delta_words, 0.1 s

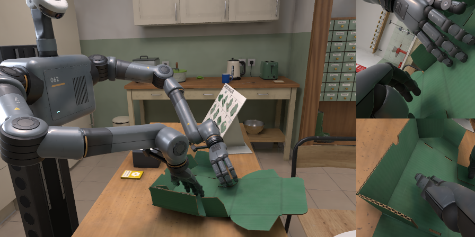R -20 492 684, -19 94 -30, 52 35 78, 28, tips 58 103 74, 33 143 96, 6 153 101, -22 144 97. L 155 476 782, 39 82 -42, 19 37 91, 43, tips 16 -18 123, 26 -78 125, 6 -78 125, -15 -78 121. Base. Camera 522, -1 30 95, 100 3 0

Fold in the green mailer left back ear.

R left 3 down 10 near 4 tipnear 3 tipleft 3 close 15t500500500i500500500m500488512r500500500 L right 4 up 12 away 12 tipaway 3 tipright 1 open 1t500501500i500500500m500500500r500500500 B500500500
